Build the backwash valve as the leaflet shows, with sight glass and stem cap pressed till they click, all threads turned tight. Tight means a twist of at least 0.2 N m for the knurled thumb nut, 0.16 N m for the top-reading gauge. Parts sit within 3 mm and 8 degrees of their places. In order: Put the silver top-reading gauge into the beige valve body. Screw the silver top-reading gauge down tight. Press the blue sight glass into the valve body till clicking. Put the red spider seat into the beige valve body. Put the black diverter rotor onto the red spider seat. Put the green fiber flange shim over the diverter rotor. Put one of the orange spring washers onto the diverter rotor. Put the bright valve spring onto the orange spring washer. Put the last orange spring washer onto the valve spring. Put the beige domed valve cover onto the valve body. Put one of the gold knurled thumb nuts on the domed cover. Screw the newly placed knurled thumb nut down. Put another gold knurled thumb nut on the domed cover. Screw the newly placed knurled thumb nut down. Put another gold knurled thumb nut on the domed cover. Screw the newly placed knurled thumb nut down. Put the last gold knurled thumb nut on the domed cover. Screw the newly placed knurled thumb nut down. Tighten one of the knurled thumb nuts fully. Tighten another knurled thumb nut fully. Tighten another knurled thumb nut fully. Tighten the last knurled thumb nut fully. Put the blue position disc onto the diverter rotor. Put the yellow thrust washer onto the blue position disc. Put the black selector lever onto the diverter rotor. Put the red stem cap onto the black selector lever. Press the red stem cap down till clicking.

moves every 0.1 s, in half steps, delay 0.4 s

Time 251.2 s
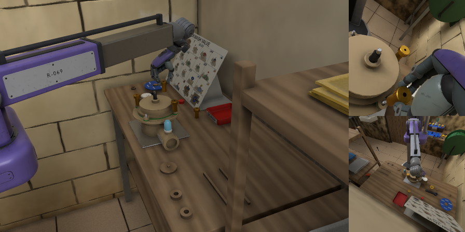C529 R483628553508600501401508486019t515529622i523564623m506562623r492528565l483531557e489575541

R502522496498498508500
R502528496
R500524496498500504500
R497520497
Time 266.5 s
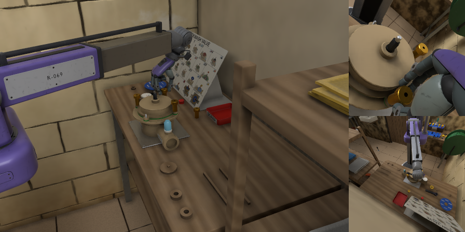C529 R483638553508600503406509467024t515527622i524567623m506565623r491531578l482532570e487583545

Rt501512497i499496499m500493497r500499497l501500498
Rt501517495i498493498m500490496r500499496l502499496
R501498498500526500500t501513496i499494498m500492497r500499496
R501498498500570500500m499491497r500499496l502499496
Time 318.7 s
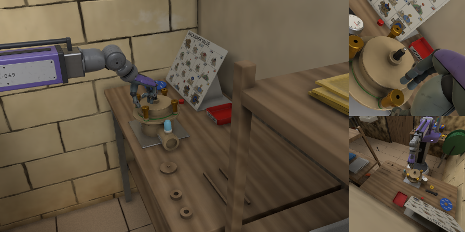C529 R466631514500600498564502577038t515521622i524574623m507574623r491531578l482532570e429579481

hold
Rt500497500i499505500m499497499
Rt500488501i497514499m499487495
Rt500477501i495524497m499474484
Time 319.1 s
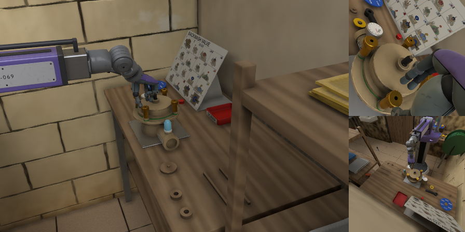C529 R466630514500600500555500584038t515521622i524574623m507574623r491531578l482532570e431579480

Rt501473500i495524496m500468468
Rt500480498i496517496m499479475
Ri496508497m501489481
Rt500496499m501496491
hold
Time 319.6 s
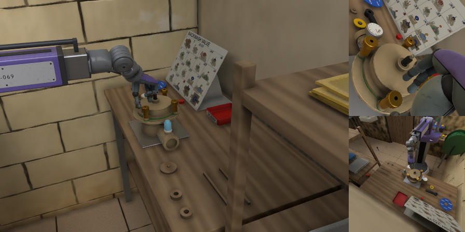C529 R467630514500600500555500584053t514505624i520591622m506555613r491531578l482532570e431579479

R498500499t500503500i499499500
R498508499500494500500t500507500i499496502
R501516498500490500500t500510500i500493503
R501522498500486500500t500511500i500491503
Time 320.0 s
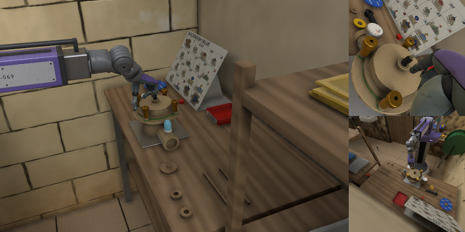C529 R467630514500600500555500584065t515490622i516603618m506537588r491531578l482532570e431579479

R499522497500486500500t500511500i500492502
R498522499500486500500t500511500i500492502
R500520500500486500500t500510500i500491502
R501512498t500508500i500490501
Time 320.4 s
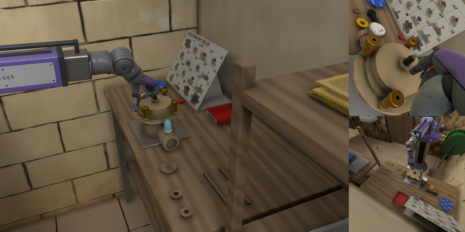C529 R467633514500600500551500586054t515498622i515598620m506537587r491531578l482532570e432581479

Rt500506500i500489501
Rt500504500i500489500
R498498499t500504500i500494500
Rt500504500i500496500
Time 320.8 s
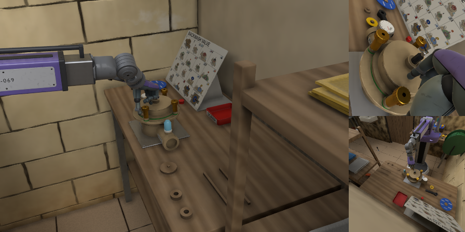C529 R467637514500600500542500591036t515511622i515588622m506537587r491531578l482532570e435584479

Rt500499500
Rt500500499i500492499m500499498r500500498l501500500
Rt500497500i499499500m501500500r500500499l500500501
Rt500502500i499500500m500500501
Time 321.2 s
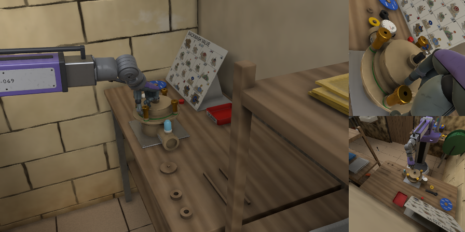C529 R467637514500600500542500591025t515517622i516576623m506536587r491531578l482532570e434584479

Rt500501500m500500501
Rt501510498i501491499m500500499r500500499l501500499
Rt500502500i500497500m500500499r500501500l501501501
R500500500t500504500i500495500m500501500r500501500
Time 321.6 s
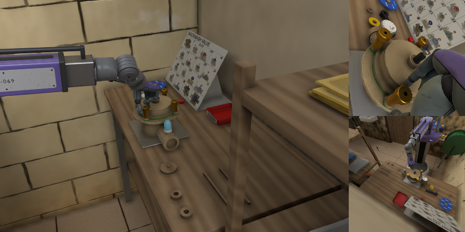C529 R467637514500600500542500591023t515517622i515574623m506536587r491531578l482532570e434584479

Rt499504501i500496500m500500501r500500501
R498498499499508502500t500509500i501492499r500499500
R498498499500530500500t500511500i501495499
R498498499500550500500t501505499i501493499m500500499r500499498l500500499
R499498497500560500500t502518493i503478494m500499496r500499496l501499497
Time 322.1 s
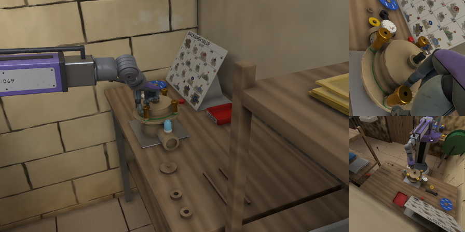C529 R467637514500600500542500591016t515522622i515569623m506537586r491532578l482533570e435585479

R498498499500562500500t505530485i506464486m500498496l501499496
R499498497501562498500t505534482i507461483m500498496r500499496l502499496
R499498497501562498500t507535482i507461482m500498496r500499496l502500496
R499498497498562499500t509534482m500498496r500499496l502500496
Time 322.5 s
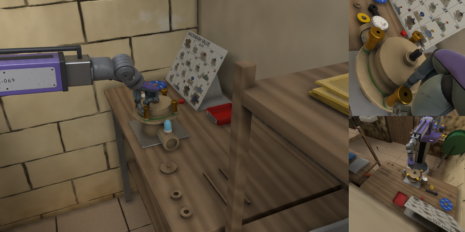C529 R466637514499600500562501578008t515528622i516566623m506536587r491531578l482532570e428584481

R500498496498562499500t511534482m500499496r500499496l501499496
R500498496498562499500t513534482m500499496r500499496l500499496
R500498496500564500500i506462482m500499496r500499496l500499496
R500498496500564500500t514534482m500499496r500499496
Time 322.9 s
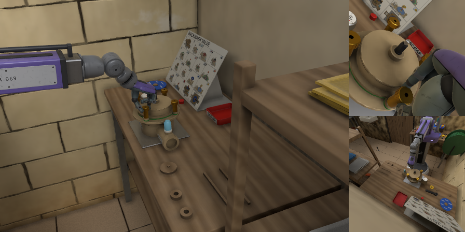C529 R466638514500600501589500545004t509530621i517564623m506534581r491530574l483531565e420584488

R498496495498554499500t515535482m500499496r500499496l501500498
R498496495497532501500m500499496r500500496l500501498
Rt517535481r500500496
Ri506463483m500500497
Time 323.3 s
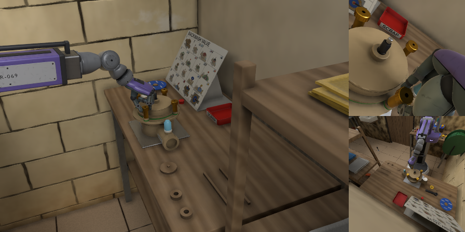C529 R467638514500600501600500503003t508530621i518563623m506532576r492529570l483530560e418585497

hold
Rt516531485i504467486r500500498
Rt508514496i501486496m500500501r500500499
Rt499500500i500501500r500500501
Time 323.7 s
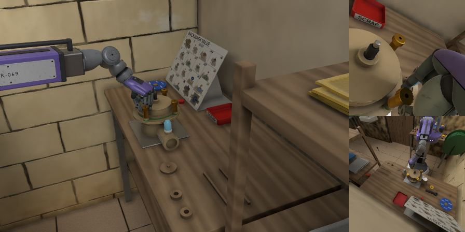C529 R467638514500600500599500485002t508530621i517563622m507531572r492528566l483531557e418584501

R497498497500500500500t500499500
hold
Rt501499500i500499500
R499498497501496503500t500498500i500501500r500500499
R499498497501470503500t502493500i500505500m500500503r500500502l500500502
